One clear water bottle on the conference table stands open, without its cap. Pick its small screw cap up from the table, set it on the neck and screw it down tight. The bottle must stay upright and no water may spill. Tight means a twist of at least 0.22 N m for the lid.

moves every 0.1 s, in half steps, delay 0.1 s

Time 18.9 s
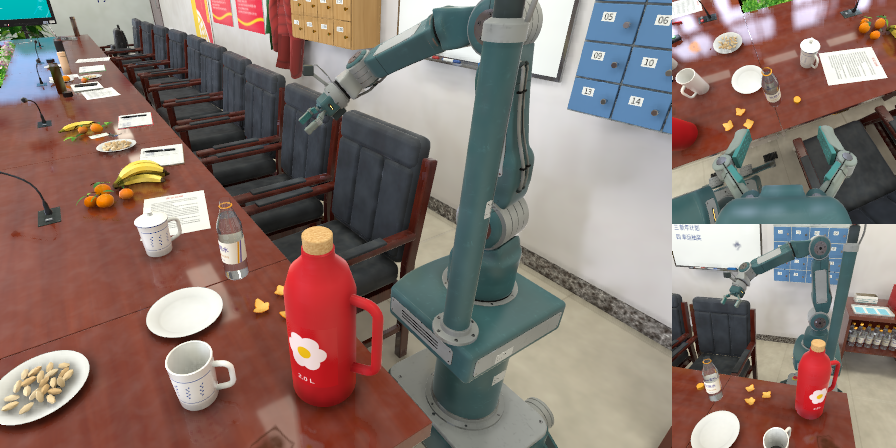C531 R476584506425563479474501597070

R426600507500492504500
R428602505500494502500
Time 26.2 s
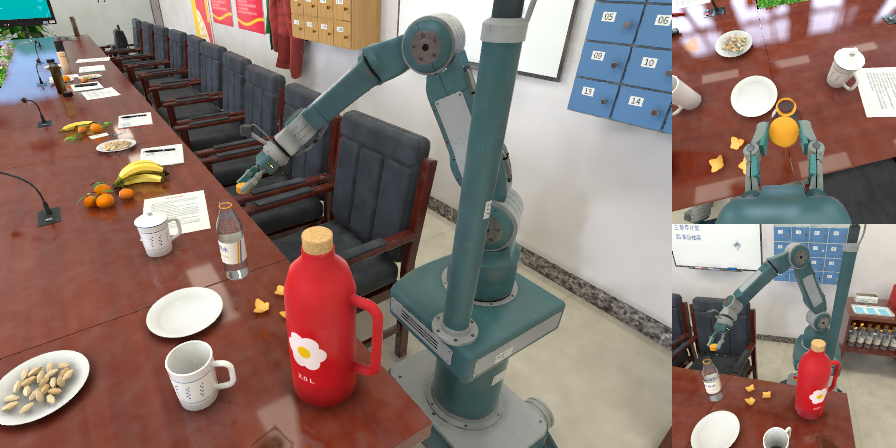C531 R441610483425560471464500593031

R472506490490500526500
R476508490492500524500
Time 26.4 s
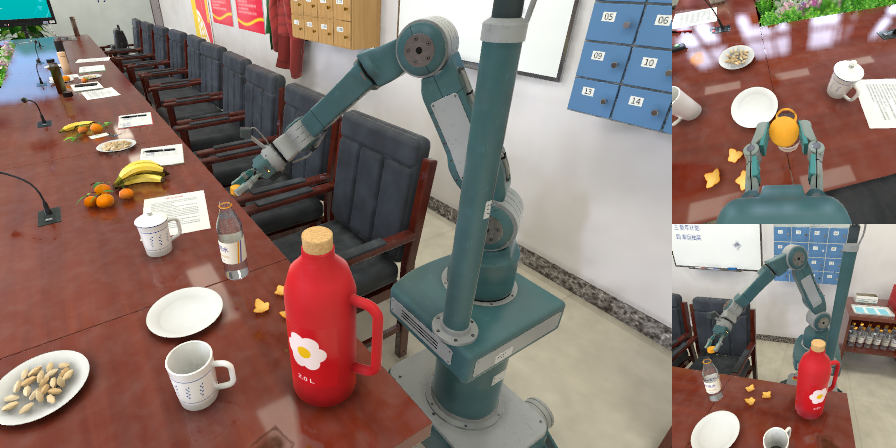C531 R438611481420552469464501593031

R482510492492500520500
R486508494494500514500
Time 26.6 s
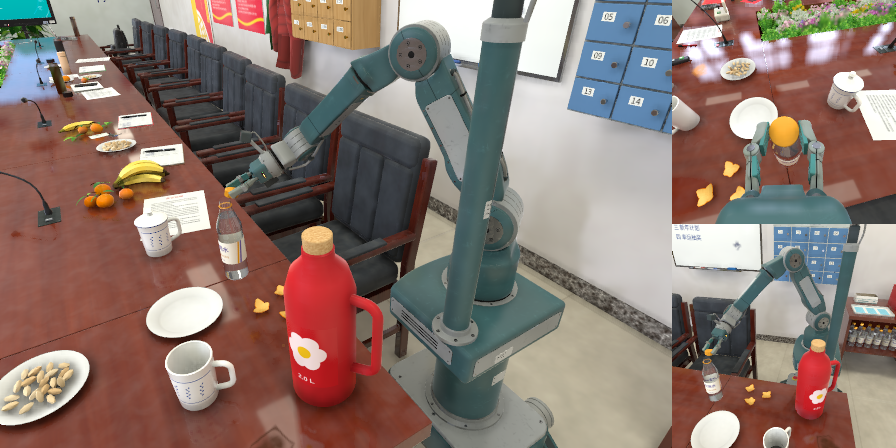C531 R435612480416543468464500593031

R488504494496500508500
R490500494
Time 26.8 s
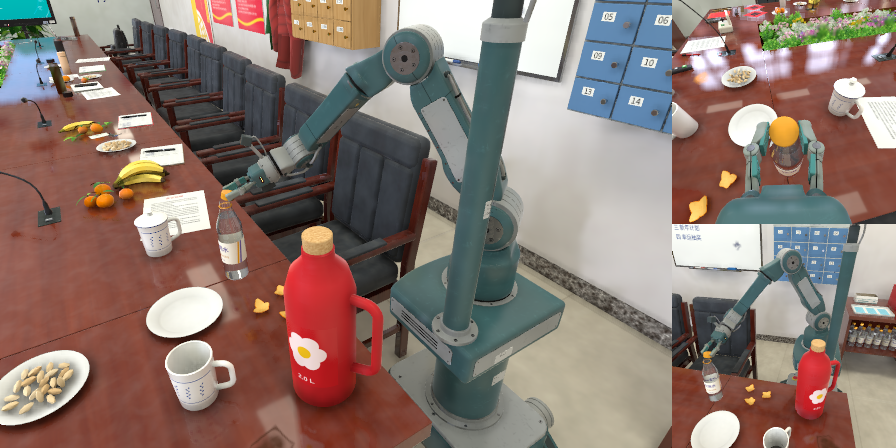C531 R433614480414538467464500593031

R496500496502500498500
R500502498504500492500
